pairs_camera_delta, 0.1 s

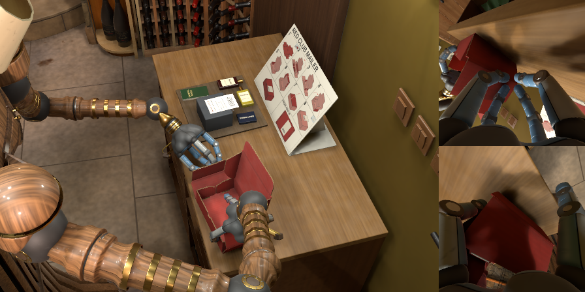R 64 275 1692, -9 40 91, -95 25 -21, 138, tips 0 -81 179, 121 0 175, 0 77 179, -123 0 175. L -21 69 1850, 71 71 1, -21 20 96, 22, tips 0 21 179, 21 0 179, 0 -21 179, -20 0 179. Base. Camera 2329, 0 -64 -77

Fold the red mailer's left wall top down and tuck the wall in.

R: position x=+0 y=+0 z=+0 rotation rx=+0.0 ry=-0.1 rz=+0.0 grip=-15 thumb thumb_x=+0 thumb_y=+17 thumb_z=-1 index index_x=+0 index_y=+0 index_z=+0 middle middle_x=+2 middle_y=-24 middle_z=-2 ring ring_x=-6 ring_y=+0 ring_z=-4 | L: position x=+11 y=+22 z=-13 rotation rx=-0.8 ry=+0.2 rz=+0.4 grip=+1 thumb thumb_x=+0 thumb_y=+0 thumb_z=+0 index index_x=+1 index_y=+0 index_z=+0 middle middle_x=+0 middle_y=+0 middle_z=+0 ring ring_x=+0 ring_y=+0 ring_z=+0 | base forward=+0 left=+0 turn_left=+0.0
